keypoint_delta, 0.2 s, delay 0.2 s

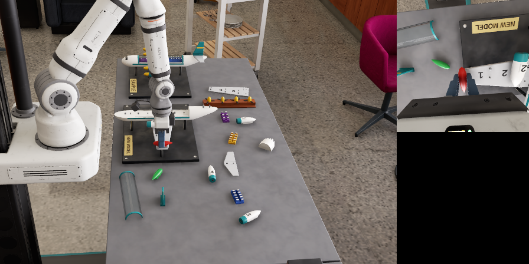R -82 977 1393, 0 100 1, -11 0 99, 18. Base. Camera 1073, 3 55 83, 100 -5 0

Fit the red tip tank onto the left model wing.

R500505500498501518502501483
